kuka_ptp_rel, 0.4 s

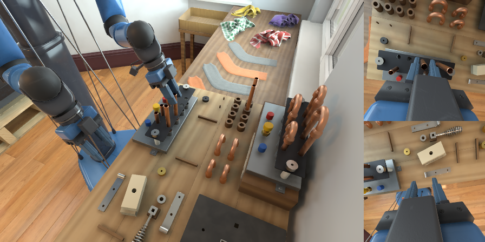R joints 16 -17 131 6 -93 -15, 387 -281 148, 38 0 -93, 0 -100 0, 40. L joints -37 6 107 -14 -93 34, 481 -14 151, 42 0 -91, 0 -100 1, 27. Torso joints 793. Base. Camera 736 -473 628, -30 59 -75, 91 42 -3

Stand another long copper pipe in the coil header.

L: PTP_REL {A1 0.02, A2 0.63, A3 1.56, A4 -0.03, A5 -2.12, A6 -0.56}
L: GRIP(24.8)
